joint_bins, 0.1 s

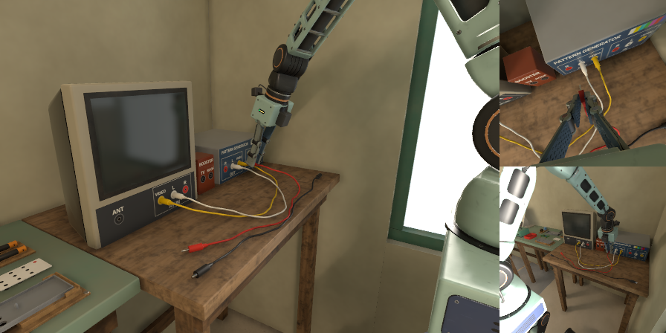R joints 23 28 0 105 16 28 -33, 578 -189 86, 38 -2 -93, -5 -100 0, 11. Torso joints 239. Camera 106 510 318, 55 -78 -29, -82 -57 0

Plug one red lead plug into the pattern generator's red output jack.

129 135 132 123 128 127 122 0 128
